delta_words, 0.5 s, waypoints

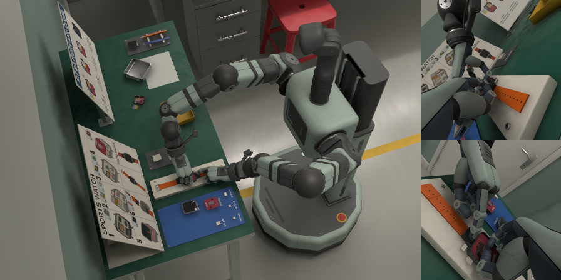R -179 1624 825, 2 100 -7, 32 -7 -95, 3, tips 14 26 90, 16 47 92, 5 36 60, -8 35 53. L -100 1637 825, -36 93 3, 93 36 -7, 0, tips 28 -65 79, 24 -92 102, 5 -34 53, -9 -32 49. Base. Camera 1647, -5 85 52, 100 6 0

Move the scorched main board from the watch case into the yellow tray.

R left 2 down 2 tipaway 0 open 2t500499500i500502500m500500499r500500500 L left 5 down 15 near 5 tipnear 1 ccw 1 tipright 4t500500501i496499500m500500500r500500501 B500500500
